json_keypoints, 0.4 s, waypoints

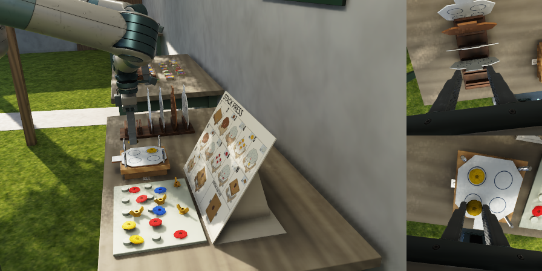R 458 94 101, 0 0 -100, 0 -100 0, 33. L 540 397 227, 9 0 -100, 0 -100 0, 52. Base. Camera 451 -1146 596, 19 91 -37, 98 -21 -2
{"right": {"points": [458.5, 93.7, 221.2, 458.4, 120.4, 101.2, 458.5, 67.7, 101.1]}, "left": {"points": [529.2, 397.0, 347.0, 539.5, 360.7, 227.6, 539.6, 432.7, 227.4]}, "base": [0.0, 0.0, 0.000]}

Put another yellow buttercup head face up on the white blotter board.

{"right": {"points": [457.7, 96.7, 181.6, 457.9, 123.0, 61.7, 457.9, 71.5, 61.5]}, "left": {"points": [529.3, 396.9, 347.0, 539.7, 360.5, 227.6, 539.7, 432.5, 227.3]}}
